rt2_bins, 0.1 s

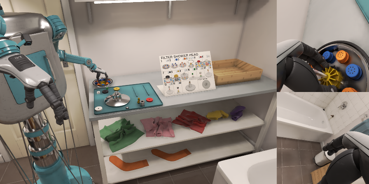R 524 -216 1229, 0 0 -100, 100 0 0, 96, tips 15 -12 123, 21 106 124, 4 106 125. L -62 667 822, 0 0 -100, -42 -91 0, 37, tips 15 -21 124, 24 -73 125, 7 -73 125. Base. Camera 898 -427 1465, -43 77 -47, 88 48 -3

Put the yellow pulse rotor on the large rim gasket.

0 128 128 128 128 128 128 0 128 128 128 128 128 128 128 128 128 128 128 128 128 128 128 195 128 128 128 129 128 127 128 128 128 128 128 128
